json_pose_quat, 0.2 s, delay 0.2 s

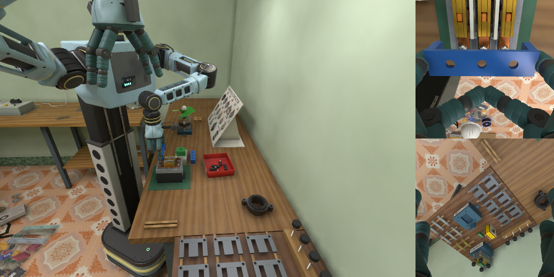R 400 -300 507, 0 0 -100, 18 98 0, 112, tips 19 -66 131, 19 66 131, -19 66 132, -19 -66 131. L 250 -68 141, 1 2 -100, 50 -87 -1, 82, tips 18 47 130, 19 -52 131, -19 -5 124, -19 5 124. Base. Camera 721 -604 582, -36 80 -48, 91 42 3
{"right": {"position": [0.400, -0.300, 0.507], "rotation": [0.000, 0.091, 0.996, 0.000], "gripper": 0.112, "thumb": [0.019, -0.066, 0.131], "index": [0.019, 0.066, 0.131], "middle": [-0.019, 0.066, 0.132], "ring": [-0.019, -0.066, 0.131]}, "left": {"position": [0.250, -0.068, 0.141], "rotation": [0.007, -0.966, -0.259, -0.009], "gripper": 0.082, "thumb": [0.018, 0.047, 0.130], "index": [0.019, -0.052, 0.131], "middle": [-0.019, -0.005, 0.124], "ring": [-0.019, 0.005, 0.124]}, "base": [0.000, 0.000, 0.000]}

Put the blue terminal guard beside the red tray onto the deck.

{"right": {"position": [0.400, -0.299, 0.507], "thumb": [0.019, -0.066, 0.132], "ring": [-0.019, -0.065, 0.131]}, "left": {"position": [0.238, -0.074, 0.126], "rotation": [0.006, -0.968, -0.252, -0.009], "gripper": 0.067, "thumb": [0.019, 0.000, 0.118], "index": [0.019, 0.017, 0.105], "middle": [-0.019, 0.021, 0.104], "ring": [-0.019, -0.021, 0.104]}}
